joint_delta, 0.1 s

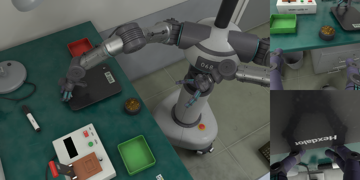R joints 125 22 -48 77 48 -25 -111, 348 -541 17, 30 -44 -85, 83 56 0, 27, tips 0 -19 96, 8 20 96, -8 19 96. L joints 121 24 77 134 51 42 -9, 270 -79 119, 43 -72 -54, -86 -51 0, 83, tips 0 50 96, 8 -49 97, -8 -49 97. Torso joints 129. Camera 763 -118 844, -53 -15 -84, -28 96 1

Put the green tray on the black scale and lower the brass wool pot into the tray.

R570486522618502571451502t500498501i500500501m500500500 L501501500501500500500500
